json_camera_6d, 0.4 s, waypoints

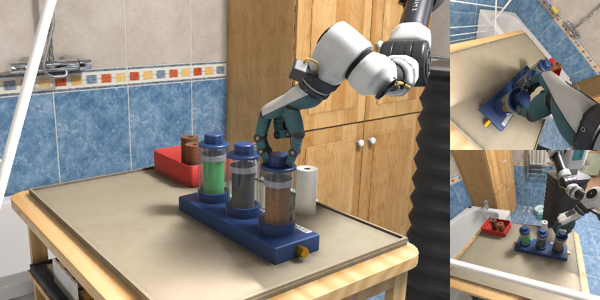R 100 12 971, 0 97 25, -77 -16 61, 29, tips 15 25 124, 24 70 125, 5 69 124, -10 40 63, -21 40 57. Base. Camera 1244, 0 -97 -25
{"arm": {"position": [0.100, 0.012, 0.971], "rotation": [-0.634, 0.197, -0.748, -0.774, -0.158, 0.614], "gripper": 0.029, "thumb": [0.015, 0.025, 0.124], "index": [0.024, 0.070, 0.125], "middle": [0.005, 0.069, 0.124], "ring": [-0.010, 0.040, 0.063], "little": [-0.021, 0.040, 0.057]}, "base": [0.000, 0.000, 0.000]}

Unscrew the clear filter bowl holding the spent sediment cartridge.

{"arm": {"position": [0.098, 0.011, 0.971], "rotation": [0.176, 0.248, -0.953, -0.984, 0.046, -0.170], "gripper": 0.015, "thumb": [0.017, 0.043, 0.119], "index": [0.023, 0.060, 0.123], "middle": [0.006, 0.061, 0.122], "ring": [-0.010, 0.040, 0.059], "little": [-0.020, 0.041, 0.054]}, "base": [0.000, 0.000, 0.000]}
